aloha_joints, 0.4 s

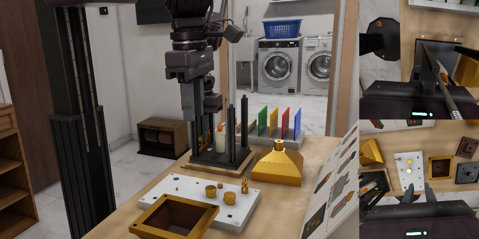R joints 88 48 -111 91 -67 -2 -46, 492 -265 207, 0 0 -100, 0 -100 0, 28. L joints 70 8 -121 80 -53 -15 73, 378 19 52, 0 0 -100, 100 0 0, 3. Torso joints 944. Base. Camera 758 -798 376, -47 83 -29, 88 47 -6
[1.213, 0.143, -2.112, 1.397, -0.933, -0.255, 1.271, 0.03, 1.537, 0.833, -1.946, 1.593, -1.166, -0.037, -0.810, 0.25, 0.944, 0.000, 0.000, 0.000]

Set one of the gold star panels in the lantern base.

[1.212, 0.142, -2.112, 1.397, -0.934, -0.255, 1.272, 0.19, 1.537, 0.833, -1.946, 1.593, -1.166, -0.037, -0.810, 0.25, 0.944, 0.000, 0.000, 0.000]
